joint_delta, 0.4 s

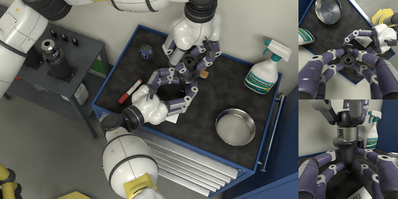R joints 107 -14 -119 90 19 -71 -150, 816 320 1035, 93 34 -16, 34 -94 1, 52, tips 29 -38 234, 29 40 234, -29 31 233, -29 -29 232. L joints 114 29 -95 66 -73 104 -145, 825 322 1176, 0 0 -100, -100 5 -1, 27, tips 30 26 232, 29 -27 233, -29 -29 233, -29 29 233. Torso joints 582. Camera 512 -135 1987, 14 41 -90, 94 -35 -1

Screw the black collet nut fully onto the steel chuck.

R498501499501494498506485t500529489i501458484m501472490r501530487 L500497500498497504485509t500506500i500495501m500495500r500506500
